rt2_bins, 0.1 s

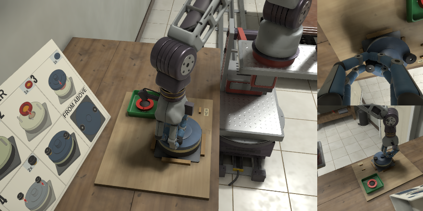R 829 -336 86, 0 1 -100, -97 25 0, 0, tips 18 -8 141, 18 3 139, -18 17 146, -18 -18 146. Base. Camera 1399 -283 720, -73 -11 -67, -15 99 0

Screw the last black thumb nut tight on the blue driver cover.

0 128 128 128 128 128 128 219 128 124 129 128 133 130 128 133 130 128 123 130 128 128 128
